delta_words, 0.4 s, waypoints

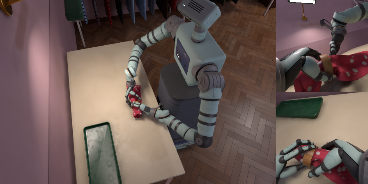R -23 1083 701, 59 57 -57, -77 62 -18, 78, tips 13 -6 104, 18 85 106, 3 84 105. L -14 1083 671, -65 58 49, 68 73 4, 57, tips 12 -5 104, 18 -75 106, 3 -74 105. Base. Camera 1133, 0 81 59, 100 0 0

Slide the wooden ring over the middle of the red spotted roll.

R right 3 up 3 near 25 tipnear 2 cw 2 tipleft 3 open 1t500500500i500500500m500500500 L right 0 close 15t502473496i499519498m500509499 B500500500
